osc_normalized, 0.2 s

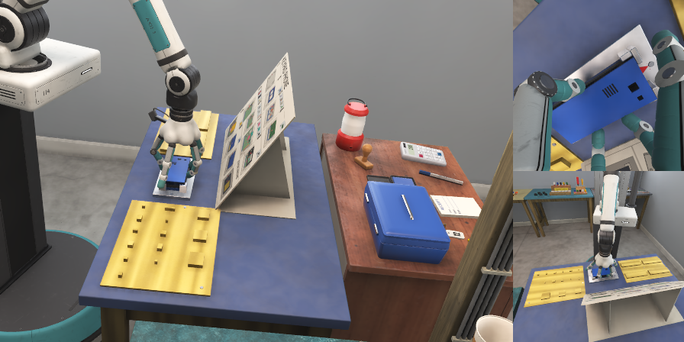R 521 9 37, 0 -1 -100, 95 31 0, 62, tips 0 -39 146, 93 -31 143, 23 32 146, -23 31 146, -98 -32 141. Base. Camera 1024 -1135 786, -21 84 -51, 94 31 12

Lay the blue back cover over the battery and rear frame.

[0.000, 0.005, -0.022, 0.000, 0.000, 0.000, 0.40, 0.000, 0.000, 0.000, 0.000, 0.000, 0.000, 0.000, 0.000, 0.000, 0.000, 0.000, 0.000, 0.000, 0.000, 0.000, 0.000, 0.000, 0.000]
